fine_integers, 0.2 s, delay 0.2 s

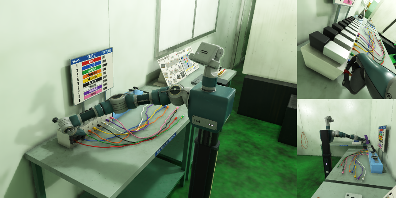R 332 -695 42, -1 -17 -99, -100 1 1, 2, tips 15 34 106, 18 58 108, 7 45 63, -10 43 55, -22 42 51. Base. Camera 1305 348 979, -79 -44 -42, -50 86 4
33218,-69462,4241,21203,-21355,1687,238,1535,3399,10648,1834,5773,10802,671,4500,6294,-1010,4334,5548,-2198,4192,5053,0,0,0

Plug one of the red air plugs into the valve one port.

33152,-70192,4153,21205,-21327,1723,0,1915,5149,9611,2207,4063,9685,673,4508,6296,-1036,4274,5563,-2139,4140,5095,6,-27,-6
